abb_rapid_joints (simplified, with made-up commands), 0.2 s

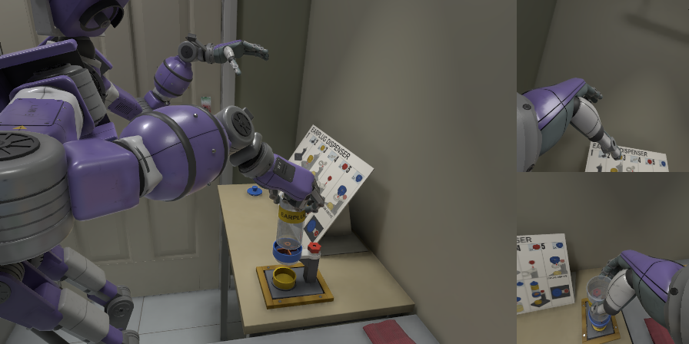R joints 130 102 -110 135 -132 57 -82, 432 -357 226, 35 37 -86, 74 -68 1, 50, tips 15 13 124, 24 78 126, 6 78 126, -10 42 56. L joints 65 37 -6 116 64 -55 47, 563 139 452, 37 -83 -42, -85 -11 -52, 96, tips 15 12 123, 21 -106 124, 4 -106 125, -13 -107 122. Torso joints 448. Base. Camera 102 -815 532, 43 81 -40, 89 -45 6
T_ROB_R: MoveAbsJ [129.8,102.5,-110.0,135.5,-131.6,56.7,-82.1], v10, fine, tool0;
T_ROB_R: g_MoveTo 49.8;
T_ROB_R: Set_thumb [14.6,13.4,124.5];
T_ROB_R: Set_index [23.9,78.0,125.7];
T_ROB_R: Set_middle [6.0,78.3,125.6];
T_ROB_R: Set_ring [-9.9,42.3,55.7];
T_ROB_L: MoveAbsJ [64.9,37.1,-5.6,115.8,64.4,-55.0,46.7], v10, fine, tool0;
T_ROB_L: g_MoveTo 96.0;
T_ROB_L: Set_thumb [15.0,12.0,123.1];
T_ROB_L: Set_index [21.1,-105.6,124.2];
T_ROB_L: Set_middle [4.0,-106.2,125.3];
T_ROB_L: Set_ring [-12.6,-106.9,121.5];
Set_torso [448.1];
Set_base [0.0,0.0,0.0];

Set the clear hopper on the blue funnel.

T_ROB_R: MoveAbsJ [129.4,102.1,-110.2,135.4,-131.6,56.9,-81.9], v10, fine, tool0;
T_ROB_R: g_MoveTo 34.8;
T_ROB_R: Set_thumb [15.1,24.3,123.3];
T_ROB_R: Set_index [23.4,73.0,125.3];
T_ROB_R: Set_middle [5.9,72.5,124.3];
T_ROB_R: Set_ring [-9.8,41.9,56.4];
Set_base [0.0,-0.1,0.0];
